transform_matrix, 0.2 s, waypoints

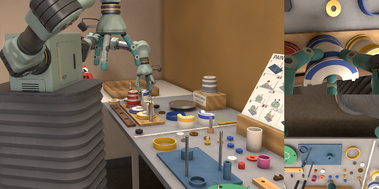R 342 -170 370, 0 0 -100, 0 100 0, 142, tips 0 -82 147, 71 41 147, -71 41 147. L 296 552 132, 11 -15 -98, 85 -49 17, 32, tips 0 24 145, 20 -12 146, -21 -12 146. Base. Camera 646 -1087 473, -22 95 -21, 98 22 -2
right matrix: -1.000 0.000 -0.003 0.342 0.000 1.000 0.000 -0.170 0.003 0.000 -1.000 0.370; gripper: 0.142; thumb: 0.000 -0.082 0.147; index: 0.071 0.041 0.147; middle: -0.071 0.041 0.147
left matrix: 0.509 0.854 0.111 0.296 0.858 -0.492 -0.147 0.552 -0.071 0.171 -0.983 0.132; gripper: 0.032; thumb: 0.000 0.024 0.145; index: 0.020 -0.012 0.146; middle: -0.021 -0.012 0.146
base: 0.000 0.000 0.000

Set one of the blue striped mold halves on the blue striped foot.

right matrix: -1.000 0.000 -0.002 0.342 0.000 1.000 0.000 -0.170 0.002 0.000 -1.000 0.370
left matrix: 0.515 0.852 0.092 0.291 0.854 -0.500 -0.143 0.550 -0.076 0.152 -0.985 0.112; gripper: 0.017; thumb: -0.001 0.016 0.142; index: 0.007 -0.006 0.141; middle: -0.005 -0.004 0.139
base: 0.000 0.000 0.001
